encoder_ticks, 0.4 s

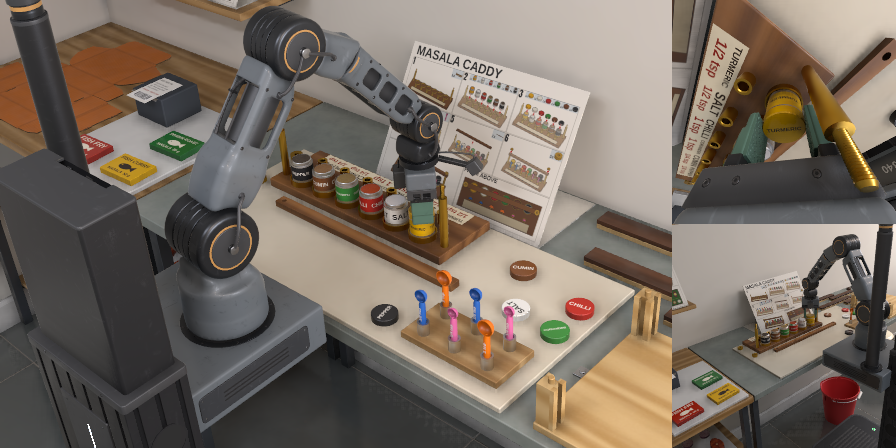R joints 7 28 110 0 41 38, 488 -56 92, 1 0 -100, -71 -70 0, 47. Torso joints 503. Base. Camera -668 -1101 1096, 56 62 -55, 70 -71 -9
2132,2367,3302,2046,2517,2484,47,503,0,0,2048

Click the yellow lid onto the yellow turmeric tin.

2131,2367,3304,2046,2515,2485,62,504,0,0,2048
